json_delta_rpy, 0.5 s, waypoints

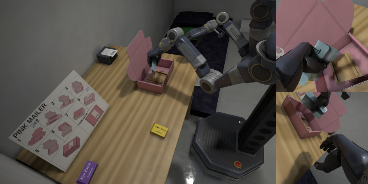R 412 -240 904, 35 -1 -94, 81 50 30, 46, tips 15 16 125, 21 77 125, 4 77 125, -12 78 122, -28 79 110. L 576 -4 914, 2 14 -99, -100 2 -2, 0, tips 16 -38 125, 21 -51 126, 4 -48 126, -12 -47 121, -29 -58 110. Base. Camera 272 753 1613, 34 -56 -76, -91 -38 -14

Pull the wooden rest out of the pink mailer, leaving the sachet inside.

{"right": {"position": {"x": 0.0, "y": 0.2, "z": 0.0}, "rotation": {"roll": -0.1, "pitch": 0.0, "yaw": 0.0}, "thumb": {"thumb_x": 0.1, "thumb_y": -0.2, "thumb_z": 0.0}, "index": {"index_x": -0.1, "index_y": -0.3, "index_z": 0.2}, "middle": {"middle_x": 0.0, "middle_y": -0.4, "middle_z": 0.3}, "ring": {"ring_x": 0.0, "ring_y": -0.5, "ring_z": 0.0}, "little": {"little_x": 0.0, "little_y": 0.2, "little_z": 0.0}}, "left": {"position": {"x": 0.0, "y": 0.3, "z": 2.3}, "rotation": {"roll": 0.1, "pitch": 0.0, "yaw": -0.2}, "thumb": {"thumb_x": 2.7, "thumb_y": -33.2, "thumb_z": -14.8}, "index": {"index_x": -1.3, "index_y": 16.6, "index_z": -7.0}, "middle": {"middle_x": 1.0, "middle_y": 9.2, "middle_z": -4.8}, "ring": {"ring_x": 0.1, "ring_y": 0.3, "ring_z": -0.2}, "little": {"little_x": 0.9, "little_y": 9.1, "little_z": -0.5}}, "base": {"forward": 0.1, "left": 0.0, "turn_left": 0.0}}
